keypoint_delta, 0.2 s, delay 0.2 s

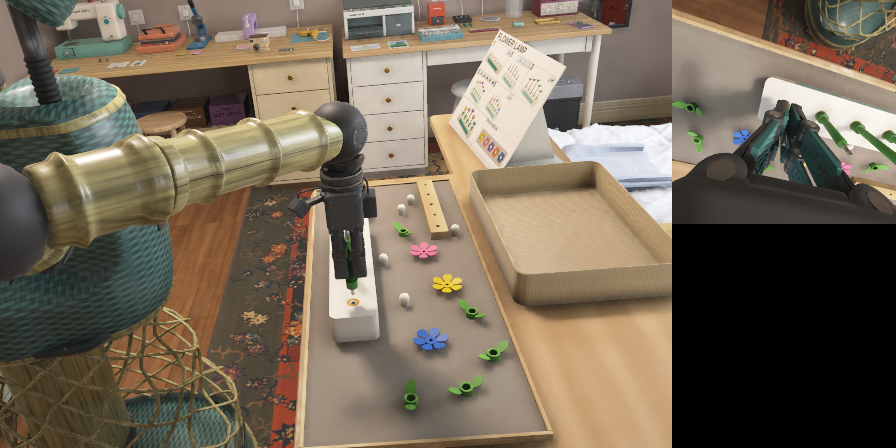R -26 541 826, 0 100 0, 0 0 100, 3. Base. Camera 673, -4 49 87, 100 9 0

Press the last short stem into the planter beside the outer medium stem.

R500504500499501505499501496 B500500500
